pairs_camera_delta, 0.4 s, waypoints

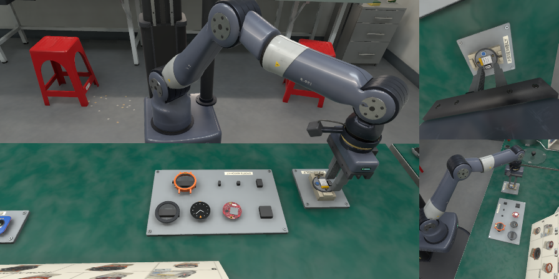R 286 94 611, -4 73 68, -5 -69 73, 23. Camera 513, 4 -73 -68

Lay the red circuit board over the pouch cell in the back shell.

position x=-9 y=-13 z=-15 rotation rx=+0.0 ry=-1.8 rz=-0.9
